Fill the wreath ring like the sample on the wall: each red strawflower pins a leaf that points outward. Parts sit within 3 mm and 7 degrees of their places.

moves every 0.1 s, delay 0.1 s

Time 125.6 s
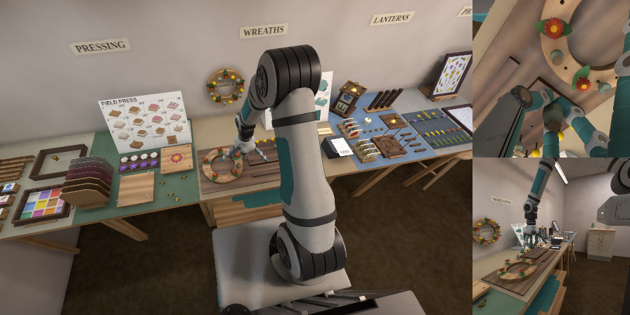C556 R503702388501600505506495600004t500491646i609464633m507508647r494508646l392465634e520553332

R452507463500510501500l499500499
R458512467501508500500
R468516474501505500500
R480517483501503501500
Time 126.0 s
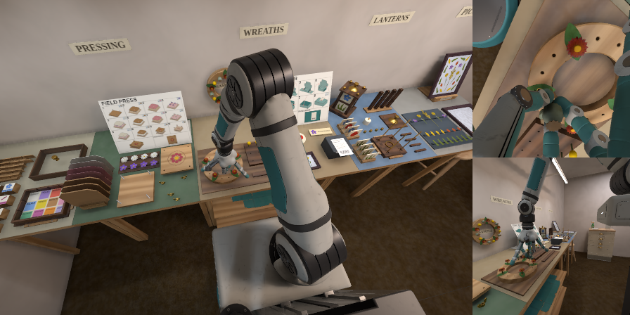C556 R484707374502600506518494598004t500491646i609464633m507508646r494508646l395466636e508554328

R490515491501502501500
R497510496r500499499
R500505499
hold
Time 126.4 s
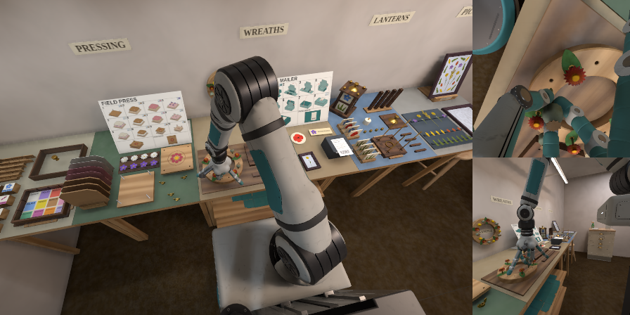C556 R481712371502600507520493598003t500491646i609464633m507508646r494508646l394466636e504558329

hold
R501499499
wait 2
R500503499
R499507498
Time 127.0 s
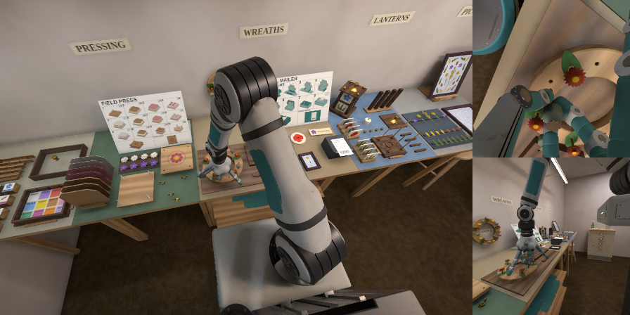C556 R481713371502600507520493598004t500491646i609464633m507508646r493508646l394466636e504558330

R500508498
R501507499
R501506499
R501505499
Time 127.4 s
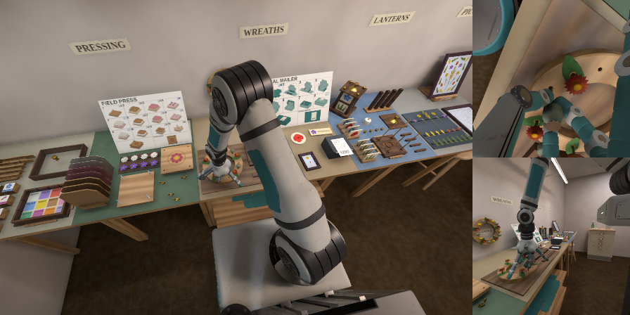C556 R481717371502600507520493598004t500491646i609464633m507508646r493508646l394466636e502561331

hold
hold
hold
R502503499
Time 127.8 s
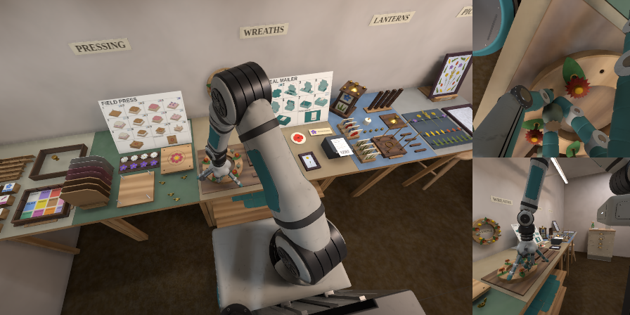C556 R481718371502600507520493598004t500491646i609464633m507508646r493508646l394466636e502562332

R502506499
R502507500
R501506500
R501503499
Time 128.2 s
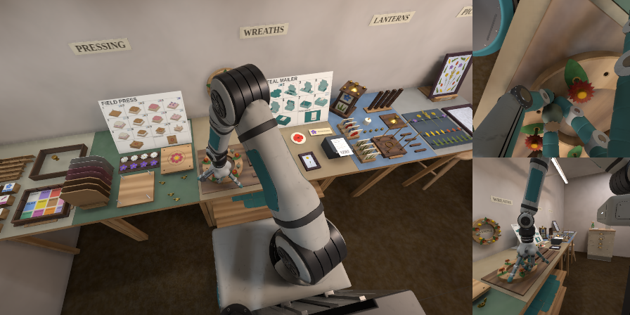C556 R481721371502600507520493598004t500491646i609464633m507508646r493508646l394466636e501564333

hold
hold
Rt500501500m500499500l498500499
Rt500501500m500499500l499500500
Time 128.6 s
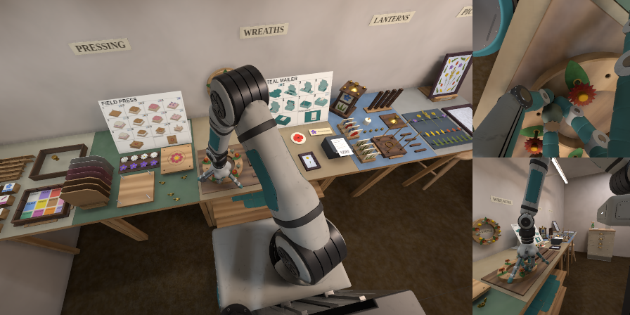C556 R481721371502600507520493598004t500491646i609464633m507508646r493508646l394466636e501564333

Rt500499500m500501500r500501500
Rm500501500r499501500
Rt500498500m501501500r499502500
Rt500498500m501502500r499502500
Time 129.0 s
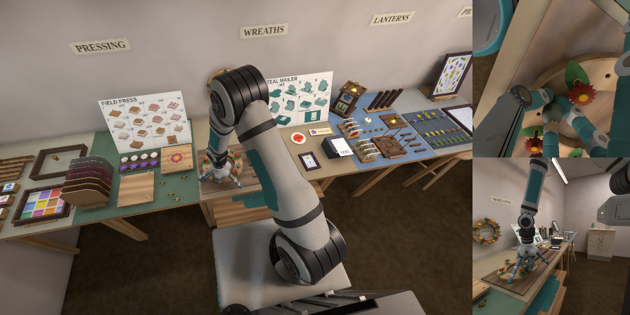C556 R481721371502600507520493598006t500490646i609464633m508509647r492509646l395466636e501564333

Rt500494500i502500498m503505500r497505500l496498497
Rt500491500i503499497m504507500r495507501l495498496
Rt500488500m506509500r494510501l495498496
Rt500490500m505508500l495499496
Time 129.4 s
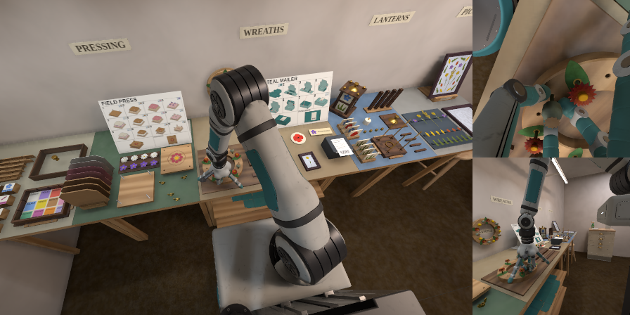C556 R481721371502600507520493598022t500481646i609464633m511515646r488515646l391464633e501564333

Ri504499496
hold
R501494499l498499498
R501487499i502499498
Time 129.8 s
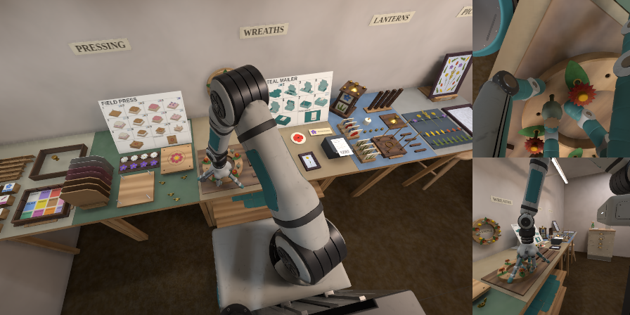C556 R481720371502600507520493598034t500475646i609464633m515520646r486520647l389464631e502563333

R504479501
R508472503
R520475511500498500500i504499496
R537487524499495500500
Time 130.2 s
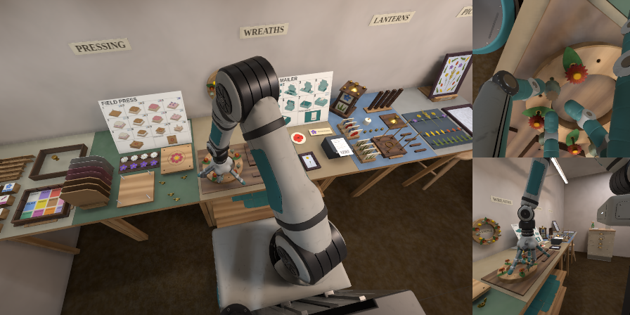C556 R485710374501600507518493598034t500475646i609464633m515520646r486520647l387463629e507556330

R549496531499493500500
R551499533499492500500
R551499532499491500500
R550499532499491500500
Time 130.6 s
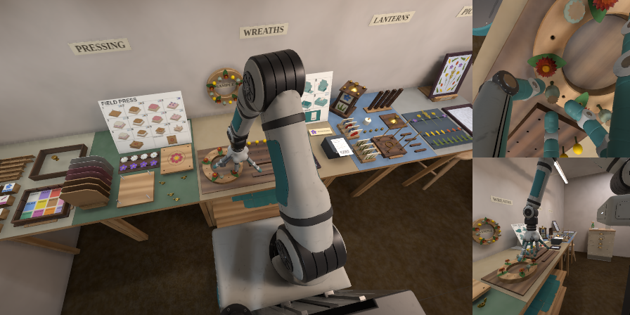C556 R509709390500600505505495600034t500475646i609464632m515520646r486520647l387463629e521557337

R550499532499491499500
R551499532499490499500
R551500533499490500500
R551500533499491500500
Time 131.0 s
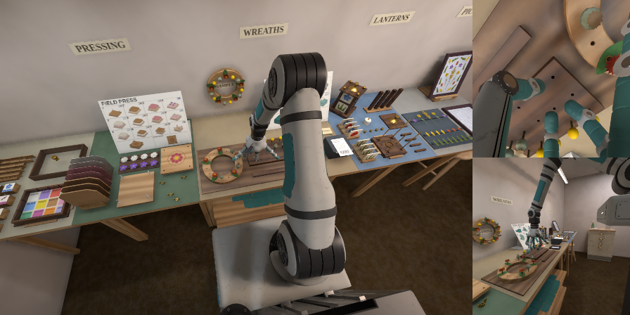C556 R529709403499600503492497600034t500475646i609464632m515520646r486520647l387463629e534563343

R548500531499492499500
R544501528499493499500
R537502523499495499500
R528502517499496499500
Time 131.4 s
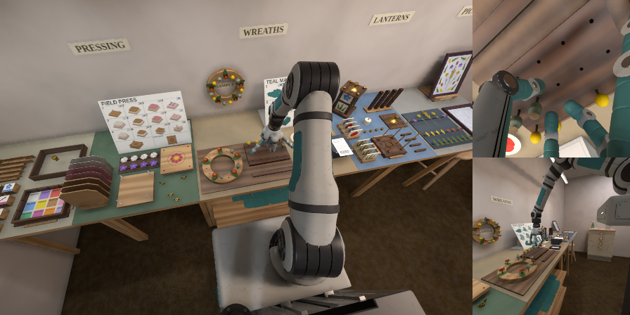C556 R549710416500600500480500598034t500475646i609464633m515520646r486520647l387463629e544570348

R519502512
R512503507
R506503503501499500500
hold
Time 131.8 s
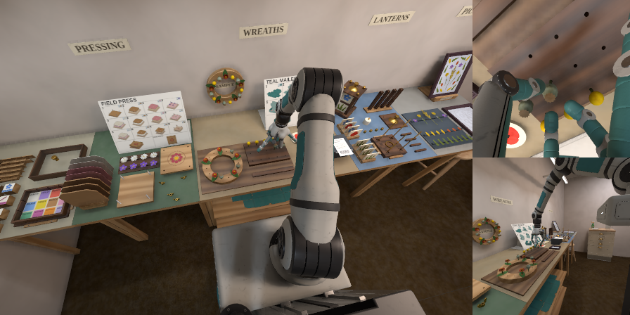C556 R554712419500600500478500598034t500475646i609464633m515520646r486520647l387463629e547574350

R500499499
hold
hold
R501510499
R501520499
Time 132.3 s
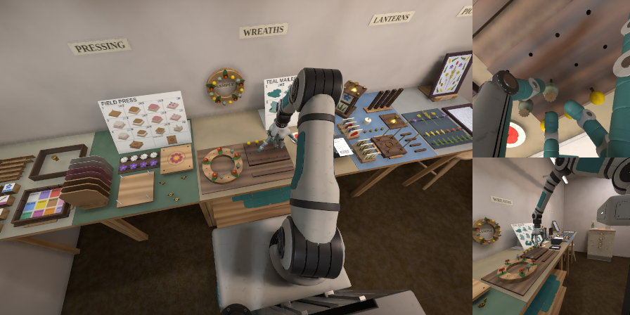C556 R554713419500600500478500598034t500475646i609464633m515520646r486520647l387463629e547575351

R502522500
R502517500
R501512499
R500507499
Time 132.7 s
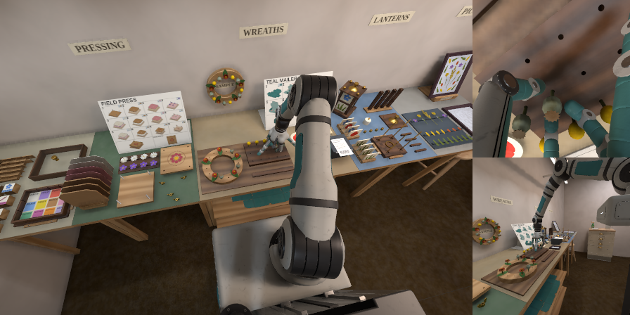C556 R554722419500600500478500598034t500475646i609464633m515520646r486520647l387463629e548581353

R500503499
hold
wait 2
Rt500502500m498497500r502497499
Rt500506500m496495500r504494499
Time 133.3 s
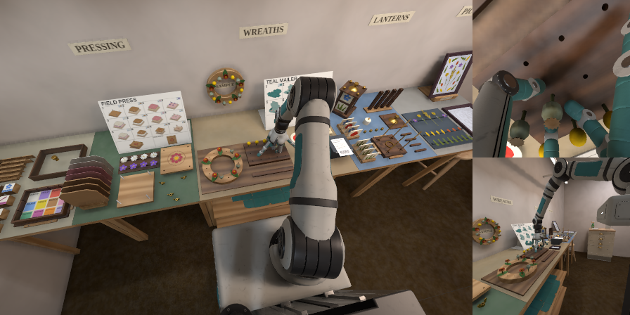C556 R554723419500600500478500598033t500475646i609464633m514520646r486520647l387463629e548582354

Rt500509501m494492500r506491500
Rt500511500m493491500r507491500
Rt500505500m498497500r502497500
Rt500503499i502499498m498497499r502498499l502501502
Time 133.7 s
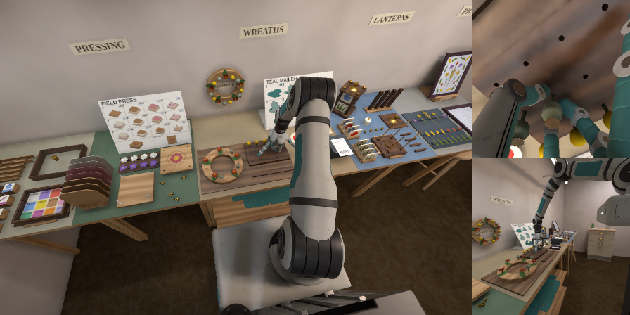C556 R554723419500600500478500598012t500486646i609464633m508512647r492511647l387463629e548582354

Rt500501500i504499497m499498500r501498500l501500500
Rt500503500r501498500l500500499
Rt500502499i502499498m499498499r501499499l501500501
Rt500501500i502499498m499499500r501499500l498500499
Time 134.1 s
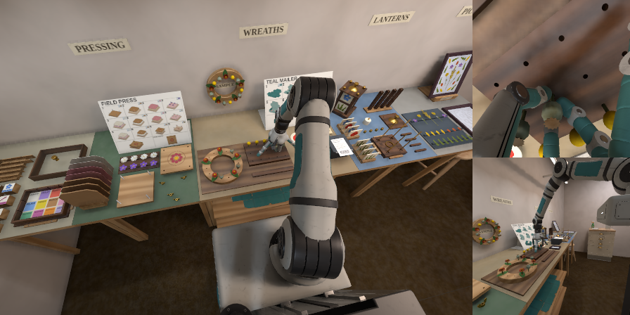C556 R554723419500600500478500598009t500488646i612464630m508510647r493510646l388463629e548582354

Rm499499499
Rt500501499i499501501m498498499r501499499l502501501
Rt500501500i500501500m499499500r501499500l501500500
Rm499499499r501499499
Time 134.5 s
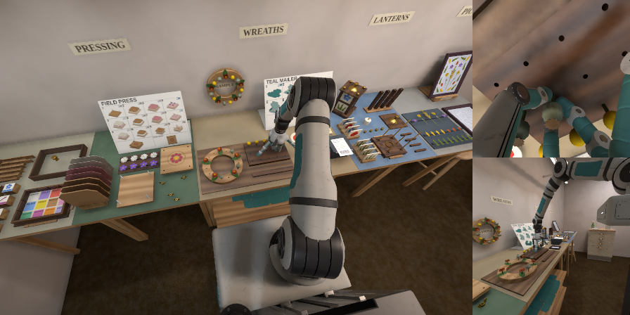C556 R554723419500600500478500598007t500489646i612464630m507509647r493509647l391465633e548582354

Rt500501500i498500502m499499499r502499499l499499499
Ri496501504m498499499r502498499l499499499
R501497499t500499500i500499499m499501500r500501500l496499496
R501493499t500501500i500500499m499500500r501500500l497499497
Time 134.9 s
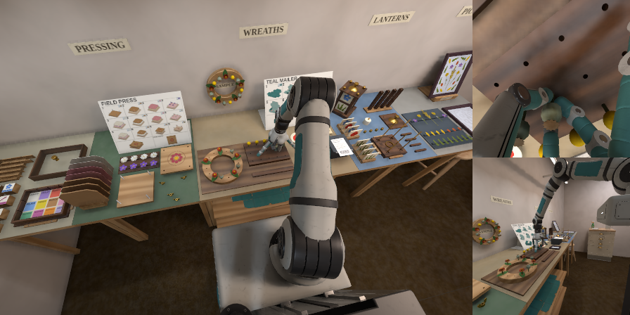C556 R554722419500600500478500598006t500489646i610464632m507508646r493508646l391464633e548582353

R501488499i500500499l499500499
R501484500i501500500
R500481500m498499499r502499499
R500479499i502499498l499500499
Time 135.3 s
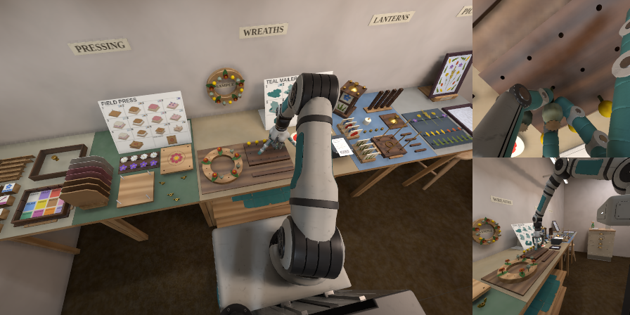C556 R555716420500600500478500598006t500490646i608465633m507509646r493509646l393465634e548577351

R494479496500498500500i499500500
R482482493500494500500i497501502
R468487488501489500500
R456491484501484500500i498501502
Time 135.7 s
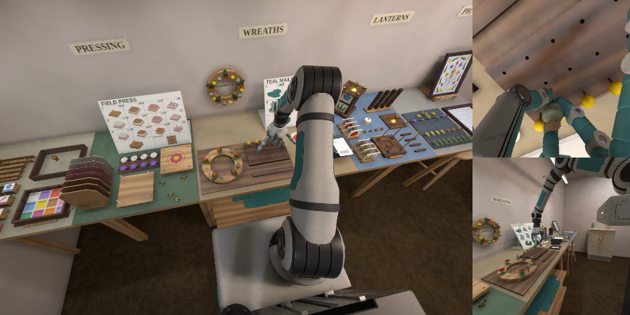C556 R544708416500600501466499594005t500490646i606465634m507509646r493508646l394466636e543570348

R448493481501479501500
R445495480501475501500
R445497480500472501500
R445498480500470501500
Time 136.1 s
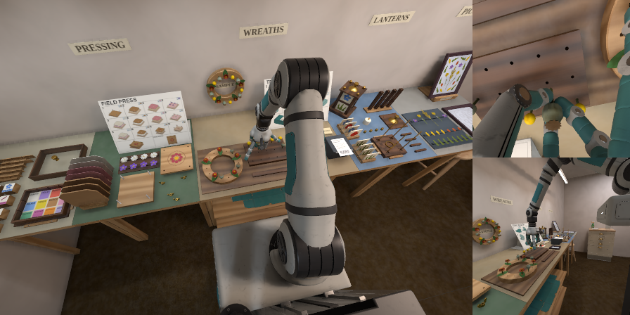C556 R523707409499600502436498577005t500490646i605466635m507509646r493508646l394466636e531564344

R445499480500470501500
R445499480501470501500
R446500480501470502500
R446500480500470502500
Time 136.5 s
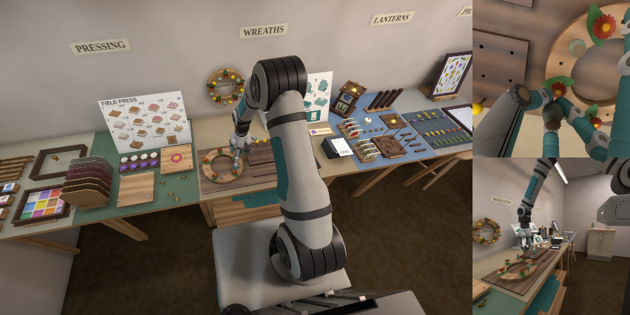C556 R495707399496600502406496534005t500490646i605466636m507509646r493508646l394466636e519563340

R446501480500471501500
R445502480500473501500
R449503481500476502500
R455504483500481502500
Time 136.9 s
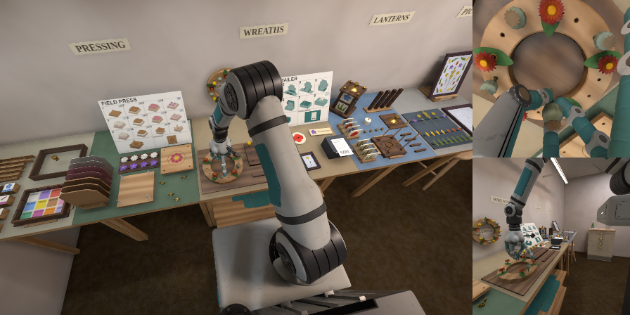C556 R474708392495600500400495499005t500490646i605466636m507509646r493508646l394466636e506564336

R464505486499486502500
R474506490499490502500
R484506494500494501500
R493505497
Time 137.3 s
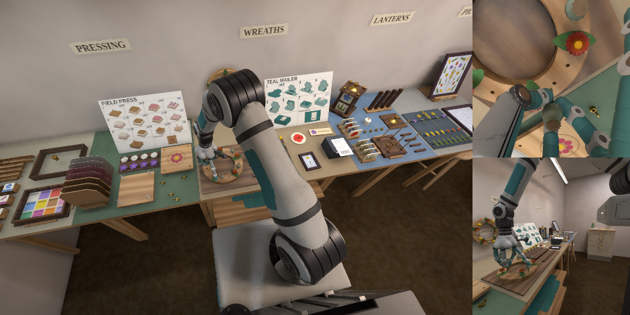C556 R461711387494600499402494482005t500490646i605466636m507509646r493508646l394466636e499568335

R498503498
R501500499500500501500
hold
hold
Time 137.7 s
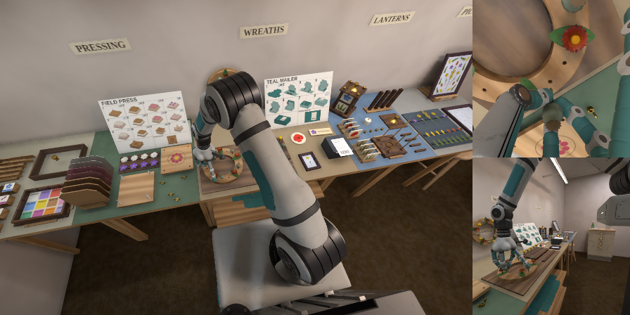C556 R460712387493600499402493482005t500490646i605466636m507509646r493508646l394466636e499569335

R501499499
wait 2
R501503499
R501507499
R501508499
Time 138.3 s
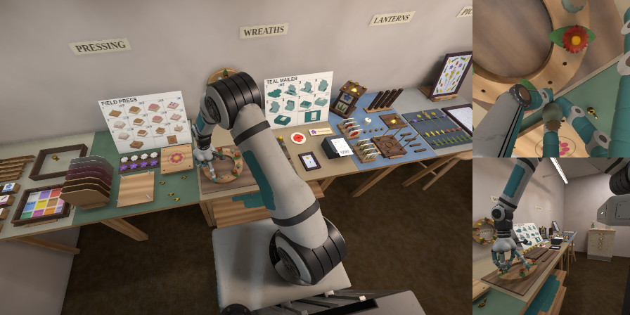C556 R460714387493600499402493482005t500490646i605466636m507509646r493508646l394466636e498570336

R501507499
R501506499
R501504500
R501502500
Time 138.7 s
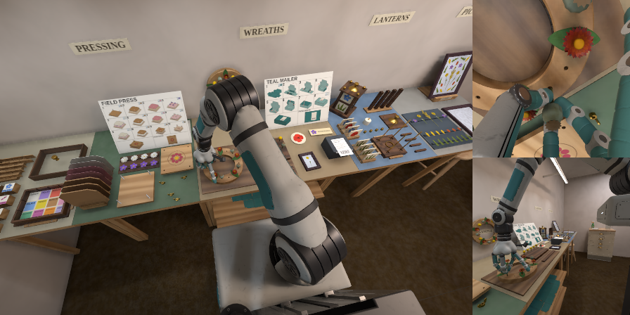C556 R460717387493600499402493482005t500490646i605466636m507509646r493508646l394466636e498572337

hold
hold
hold
R501502499
R501506499
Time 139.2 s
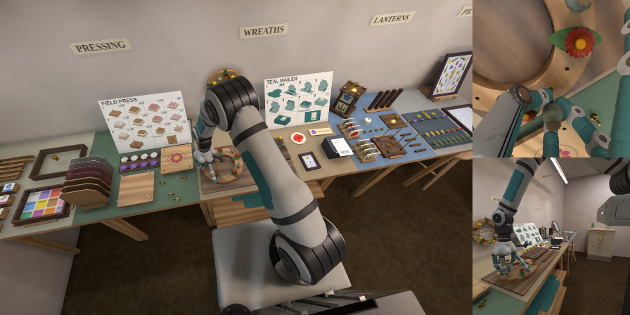C556 R460718387493600499402493482005t500490646i605466636m507509646r493508646l394466636e497573337

R501507500
R501505500
R502502499
hold
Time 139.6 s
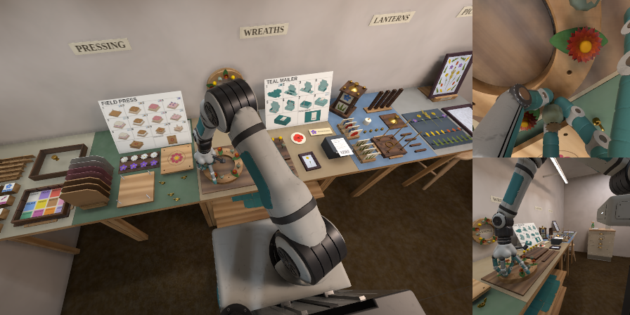C556 R460721387493600499402493482005t500490646i605466636m507509646r493508646l394466636e497575338

R501499499
hold
Rl496499497
Rt500497500i502499498m501502500r499502500
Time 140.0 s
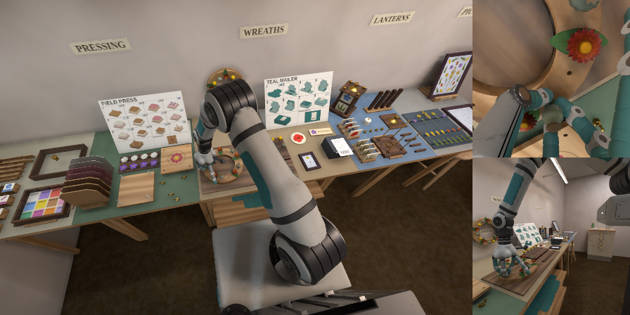C556 R460721387493600499402493482005t500490646i605466636m507508646r493508646l394466635e497575338

Rt500490501i505498496m505508501r495508501l493498494
Rt500486501i507498494m507511501r493511501
Ri506498495r493510500l496498496
Rm504506500
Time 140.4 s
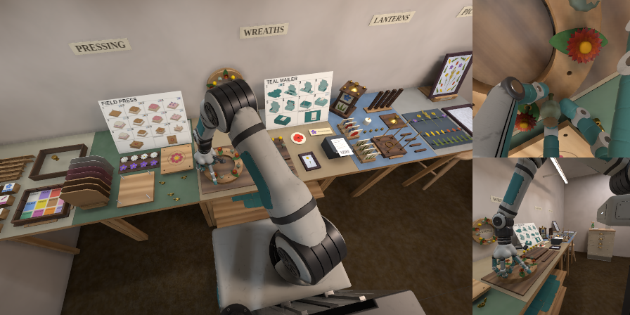C556 R460721387493600499402493482029t500477647i611464631m513518647r487518646l388464630e497575338

Rr498503500
Rt500499500
R501497499l498500498
R501490499
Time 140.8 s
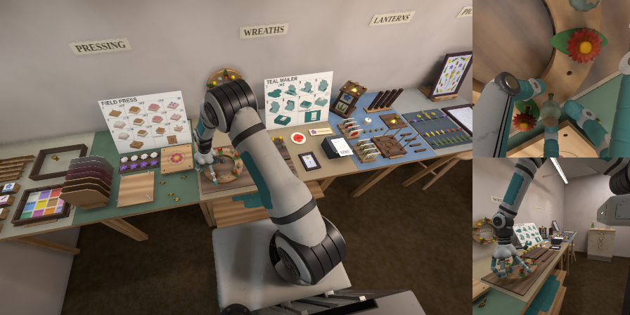C556 R460720387493600499402493482033t500476647i613463629m514520647r486520646l389464631e497575338

R502481499
R505470501l497499497
R513465504
R534475510500502500500
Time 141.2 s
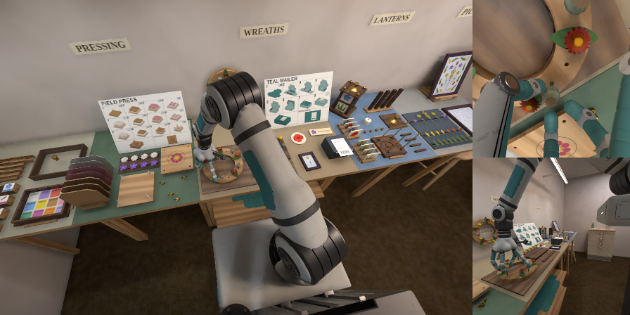C556 R464708388493600499402493482033t500475647i613463629m514520647r486520647l388464630e501566335

R554489517500504499500
R564497520500504499500l498499498
R564499521500504499500
R564499520500505499500
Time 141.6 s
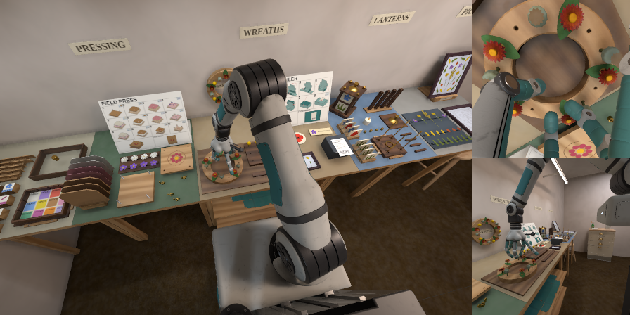C556 R491706397494600499401494489033t500475647i613463629m514520647r486520647l387463629e514563339

R564499520501506498500l500500499
R564499520501506498500
R564499520500505498500
R564500520500506498500l497499497
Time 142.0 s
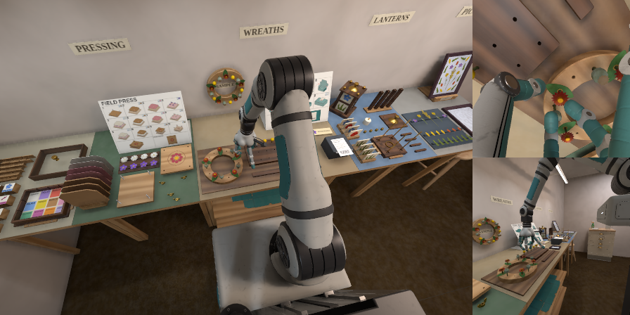C556 R516706406496600500400496496033t500475647i613463629m514520647r486520647l390464632e529564343

R564500520500506498500l496499496
R564500520500505498500l496499496
R563501519500505498500
R558503519501504498500
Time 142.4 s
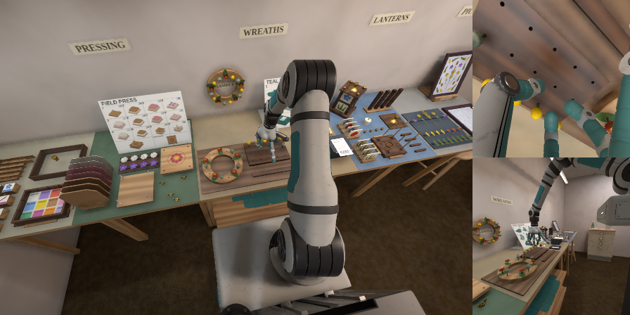C556 R544707415498600500400498505033t500475647i613463629m514520647r486520647l390464632e543568347

R551504516501503498500
R541505512500503499500
R530506509500502499500
R518506505
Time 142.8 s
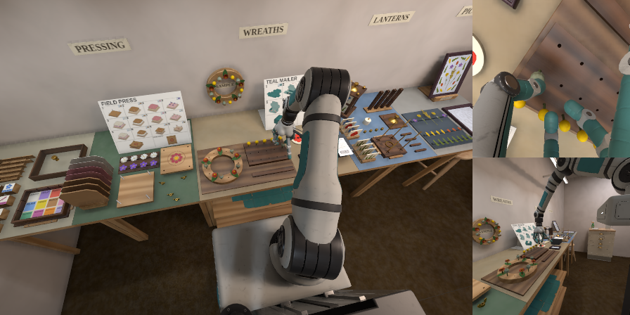C556 R563710421499600500400499509033t500475647i613463629m514520647r486520647l390465632e552575350

R509505502
R503503500
hold
hold
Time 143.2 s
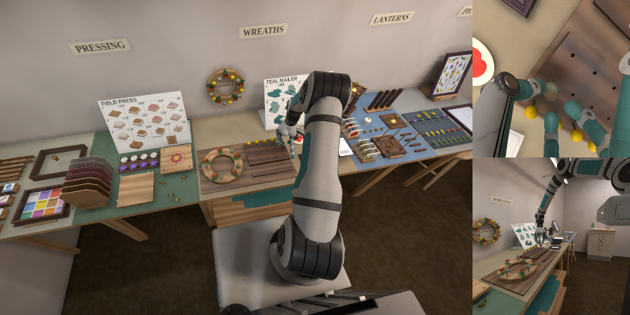C556 R565711422500600500400500509033t500475647i613463629m514520647r486520647l390465632e553577350

hold
hold
R500510500
R500520500
R500522500
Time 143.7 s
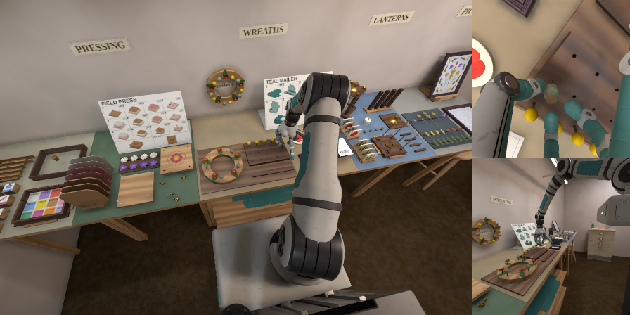C556 R565716422500600500400500509033t500475647i613463629m514520647r486520647l390465632e553580352

R500518500
R500512500
R500508499
hold
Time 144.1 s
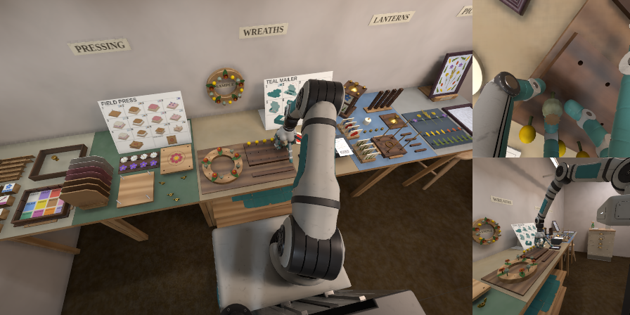C556 R565722422500600500400500509033t500475647i613463629m514520647r486520647l390465632e554585354

hold
R500499499
hold
Rt500502500m499499500r501499500l497499497
Rt500506500m497496500r503496500
Rt500509500m495493500r505493500
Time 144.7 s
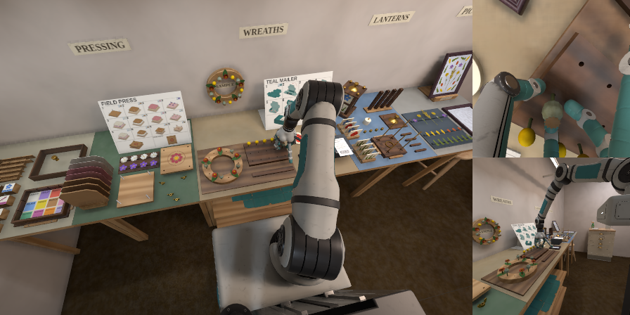C556 R565723422500600500400500509032t500476647i613463629m514520647r486520647l390465632e554585354

Rt500511500m494491500r506491500
Rt500506500m494491500r506491500
Rt500506500m496495500r503495500
Rt500502499m499499499r501499499
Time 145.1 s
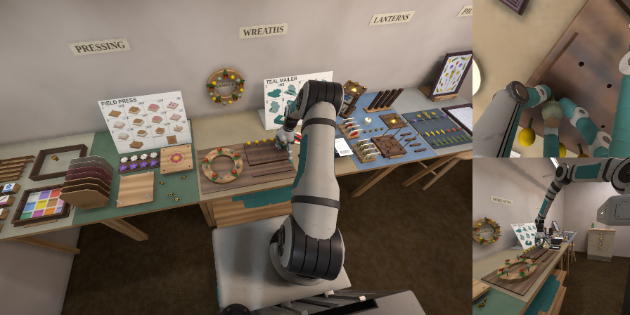C556 R565723422500600500400500509010t500487647i613463629m508510647r492510647l390464632e554585354

Rt500504498i498501501m498498498r502498498l499499499
R500498499t500501500i499500500m499498500r502498500l497499497
R500495499i501500499m498498500r502498500
R500491499m499499500
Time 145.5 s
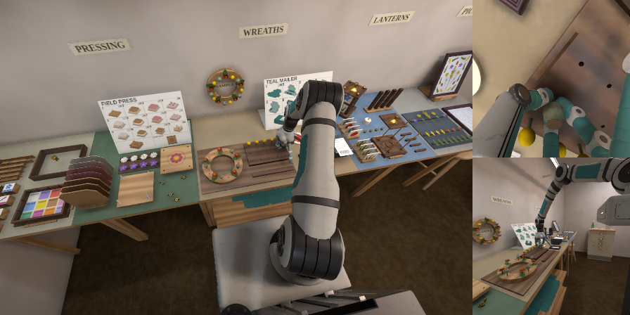C556 R565722422500600500400500509006t500490646i611464630m507509647r493509647l389464631e554585354

R500486499t500502499i500500501m498498499r502498499l499500499
R500482500i496501503r501499499l500500499
R500479499
R499477499500501500500i498500501l499500499
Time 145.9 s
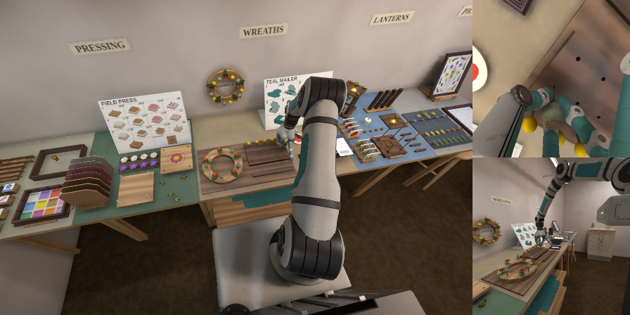C556 R565715423500600500400500509005t500490646i608465633m507508647r493508647l392465634e553579352

R491476498500502500500
R479476497500504501500l497499497
R464479495500507501500
R451483493500510501500i505499496
